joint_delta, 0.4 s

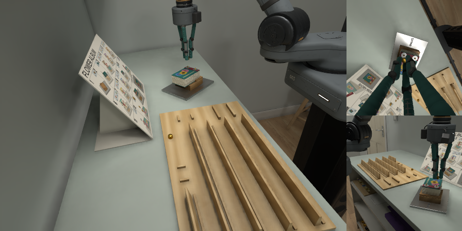R joints 16 42 29 91 -20 70 -172, 418 -376 134, 0 0 -100, -100 -10 0, 14. Torso joints 748. Camera 606 514 461, -9 -81 -58, -98 17 -9

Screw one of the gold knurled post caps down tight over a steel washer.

R506494503514511478505486
